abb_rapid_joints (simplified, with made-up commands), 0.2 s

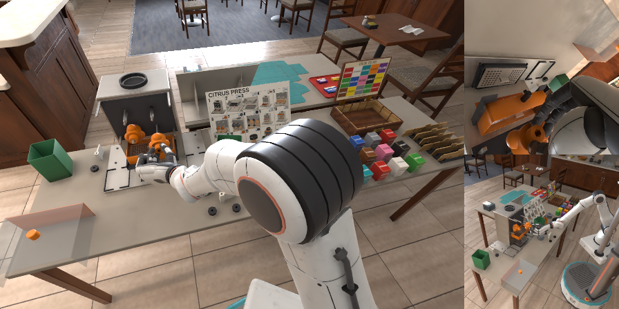R joints -59 28 117 -5 -40 -100, 451 631 232, 81 59 -1, -49 65 -58, 19, tips 21 46 176, 34 89 178, 8 84 177, -14 61 79, -31 60 72. Torso joints 501. Base. Camera 15 186 827, 63 23 -74, 34 -94 0
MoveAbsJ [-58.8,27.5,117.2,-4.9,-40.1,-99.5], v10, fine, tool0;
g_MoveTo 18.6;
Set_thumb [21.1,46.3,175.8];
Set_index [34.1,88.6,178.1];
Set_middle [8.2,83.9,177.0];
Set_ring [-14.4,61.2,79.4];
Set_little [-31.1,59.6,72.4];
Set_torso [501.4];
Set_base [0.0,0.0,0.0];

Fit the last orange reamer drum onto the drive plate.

MoveAbsJ [-57.7,29.7,113.2,-8.1,-38.4,-97.7], v150, fine, tool0;
g_MoveTo 3.7;
Set_thumb [24.1,73.3,166.8];
Set_index [31.1,69.6,172.1];
Set_middle [8.2,73.9,173.0];
Set_ring [-14.9,61.0,79.4];
Set_little [-30.3,59.1,72.8];
Set_base [0.0,-0.1,0.0];
